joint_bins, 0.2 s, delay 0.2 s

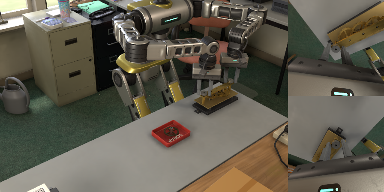R joints 96 29 -96 103 -86 85 -62, 421 -81 870, 1 0 -100, -70 -71 0, 33. L joints 90 30 -89 103 90 -91 31, 421 87 870, 0 0 -100, -67 -74 0, 33. Torso joints 323. Base. Camera 1232 -1039 1634, -66 52 -54, 62 79 0

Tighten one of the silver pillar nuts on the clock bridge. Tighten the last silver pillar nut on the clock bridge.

133 126 122 126 133 125 208 1 127 128 129 129 127 127 48 0 128 128 128 128
